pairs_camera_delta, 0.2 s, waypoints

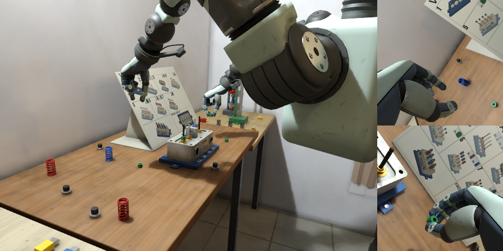R 88 -48 1048, -3 96 28, -96 -11 27, 8, tips 13 28 104, 20 49 105, 5 48 105, -8 35 51. L -142 -79 747, -2 96 27, 81 18 -56, 13, tips 12 -21 104, 13 -57 106, 5 -36 62, -8 -33 55. Base. Camera 350, 3 -96 -27

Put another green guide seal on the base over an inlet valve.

R: position x=-22 y=-12 z=-52 rotation rx=-0.2 ry=-0.9 rz=-0.5 grip=-8 thumb thumb_x=+0 thumb_y=+3 thumb_z=-1 index index_x=+0 index_y=-2 index_z=-1 middle middle_x=+0 middle_y=-1 middle_z=+0 ring ring_x=+0 ring_y=+0 ring_z=+0 | L: position x=+0 y=+0 z=+0 thumb thumb_x=+0 thumb_y=+0 thumb_z=+0 index index_x=+0 index_y=+0 index_z=+0 middle middle_x=+0 middle_y=+0 middle_z=+0 ring ring_x=+0 ring_y=+0 ring_z=+0 | base forward=+0 left=+0 turn_left=+0.0
